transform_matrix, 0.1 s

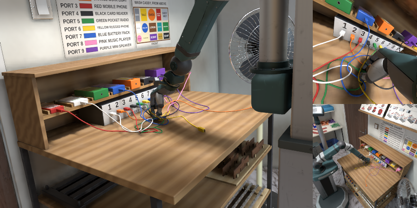R 150 664 804, -19 9 -98, 43 90 0, 7, tips 15 33 124, 16 66 125, 6 44 68. Base. Camera -647 7 1117, 75 61 -25, 61 -79 -8
matrix: -0.883 0.430 -0.189 0.150 0.420 0.903 0.092 0.664 0.210 0.002 -0.978 0.804; gripper: 0.007; thumb: 0.015 0.033 0.124; index: 0.016 0.066 0.125; middle: 0.006 0.044 0.068
base: 0.000 0.000 0.000

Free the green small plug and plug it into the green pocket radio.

matrix: -0.883 0.430 -0.185 0.155 0.421 0.903 0.089 0.662 0.206 0.001 -0.979 0.814; gripper: 0.008; thumb: 0.015 0.032 0.124; index: 0.015 0.066 0.125; middle: 0.006 0.044 0.071
